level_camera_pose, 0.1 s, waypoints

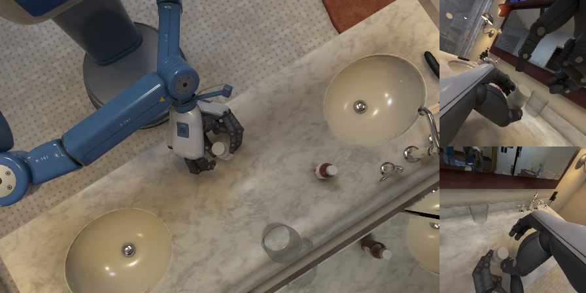R -25 991 94, 34 94 -6, -23 2 -97, 75, tips 21 18 177, 34 115 178, 8 115 178, -14 57 93, -30 56 85. L 11 1094 95, 30 28 -91, -93 31 -21, 43, tips 21 -33 176, 33 -96 178, 8 -98 177, -14 -60 80, -31 -59 72. Camera 1247, 0 100 9, 100 0 0
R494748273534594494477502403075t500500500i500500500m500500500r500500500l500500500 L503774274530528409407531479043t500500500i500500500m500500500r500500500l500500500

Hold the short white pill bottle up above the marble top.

R494748273535594493476502403075 L502773273530527409407531479028t502470492i498514496m500514495l501501500
